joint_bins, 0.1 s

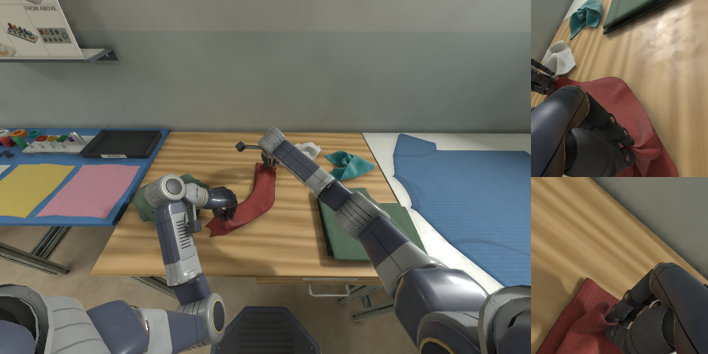R joints 0 60 -54 53 19 -69 45, 664 -6 166, 0 0 -100, 100 -1 0, 0, tips 14 37 124, 21 49 125, 5 49 124, -12 47 122, -28 49 109. L joints -36 20 49 108 24 -107 -63, 427 120 167, 2 -5 -100, -49 87 -5, 0, tips 15 -34 125, 22 -49 125, 3 -47 126, -13 -47 122, -27 -49 110. Torso joints 527. Base. Head 0 49. Camera 112 0 726, 66 0 -75, 0 -100 0

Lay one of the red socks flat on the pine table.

125 128 128 123 127 132 129 0 128 128 128 128 128 128 128 128 128 128 128 128 128 128 128 127 127 132 124 128 131 123 0 128 128 128 128 128 128 128 128 128 128 128 128 128 128 128 128 128 128 128 128 128
